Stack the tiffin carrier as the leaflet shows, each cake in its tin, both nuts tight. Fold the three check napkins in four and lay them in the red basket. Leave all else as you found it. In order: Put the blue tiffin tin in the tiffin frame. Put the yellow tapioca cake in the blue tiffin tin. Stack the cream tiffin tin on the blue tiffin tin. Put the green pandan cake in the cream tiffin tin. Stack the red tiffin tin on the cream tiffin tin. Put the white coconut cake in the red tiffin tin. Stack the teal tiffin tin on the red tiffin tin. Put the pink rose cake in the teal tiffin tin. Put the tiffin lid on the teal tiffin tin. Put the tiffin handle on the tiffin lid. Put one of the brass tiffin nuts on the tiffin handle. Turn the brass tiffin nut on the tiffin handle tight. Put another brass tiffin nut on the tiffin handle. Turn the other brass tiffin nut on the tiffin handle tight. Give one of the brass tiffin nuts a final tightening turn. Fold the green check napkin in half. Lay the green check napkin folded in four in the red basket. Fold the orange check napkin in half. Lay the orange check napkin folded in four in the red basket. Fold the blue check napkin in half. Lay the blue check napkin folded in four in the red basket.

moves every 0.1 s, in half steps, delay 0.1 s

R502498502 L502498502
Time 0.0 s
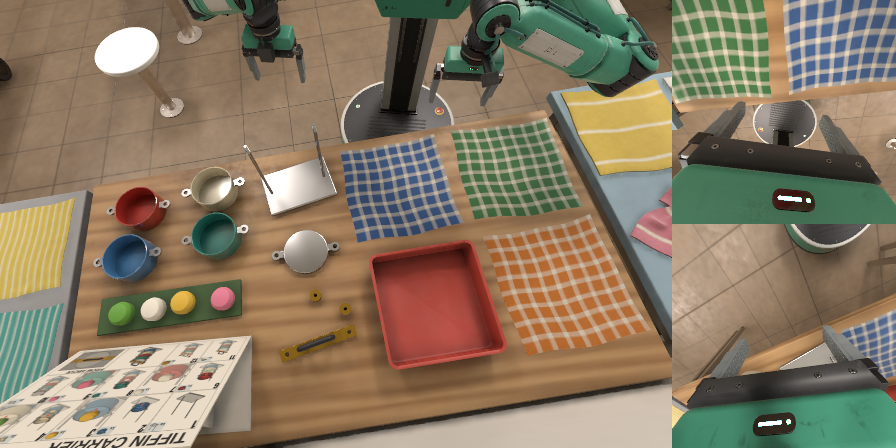C569 R453650408499600500599501487110e397634471 L562652385500600500401500515110e646637391

R502494502 L502496502
R502488502e502490496 L502488502e500490500
R502476502e502478496 L502476502e500478500
R502466502e502468498 L502464502e500466500
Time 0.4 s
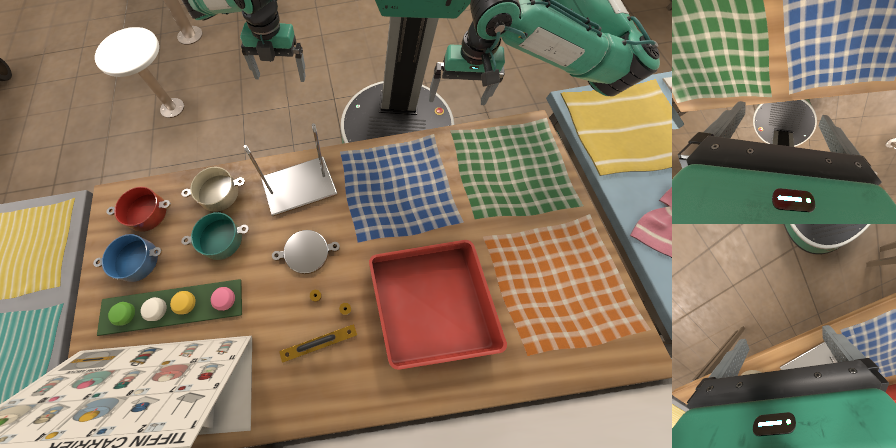C569 R453647408499600500599500486110e397632471 L562650385501600500401501515110e646634391

R502456502e502460496 L502456502e500460500
R502446502e502456494 L502448502e498454500
R502442502e502454492 L502444502e498450498
R504450502e502458494 L502450502e500456500
